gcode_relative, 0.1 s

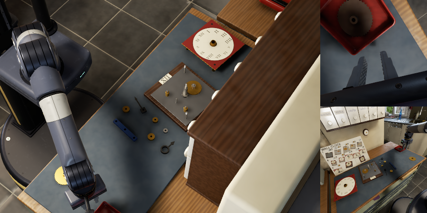R 558 -300 69, 0 0 -100, -38 -93 0, 28. Base. Camera 991 -560 1478, -28 41 -87, 81 59 1

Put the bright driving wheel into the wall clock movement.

G91 G1 X-22.4 Y4.0 Z0.0 A0.0 B-0.1 C1.8 S28.4
